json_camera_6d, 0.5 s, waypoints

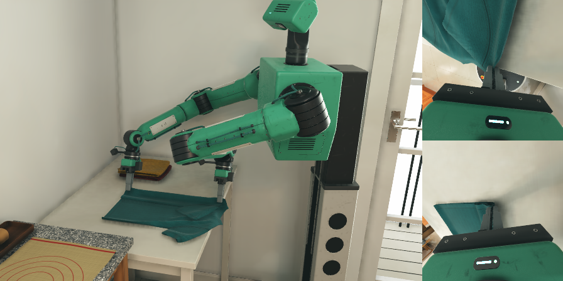R -346 198 1791, -10 99 -1, 20 2 98, 4. L 36 237 1714, -11 99 -2, 19 4 98, 4. Base. Camera 1586, 3 -95 -32
{"right": {"position": [-0.346, 0.198, 1.791], "rotation": [-0.976, -0.098, 0.197, 0.196, 0.025, 0.980], "gripper": 0.004}, "left": {"position": [0.036, 0.237, 1.714], "rotation": [-0.975, -0.101, 0.196, 0.193, 0.037, 0.981], "gripper": 0.004}, "base": [0.000, 0.000, 0.000]}

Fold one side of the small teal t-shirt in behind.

{"right": {"position": [-0.344, 0.200, 1.800], "rotation": [-0.975, -0.098, 0.197, 0.196, 0.026, 0.980], "gripper": 0.003}, "left": {"position": [0.038, 0.238, 1.723], "rotation": [-0.975, -0.103, 0.195, 0.193, 0.037, 0.981], "gripper": 0.001}, "base": [0.000, 0.000, 0.000]}
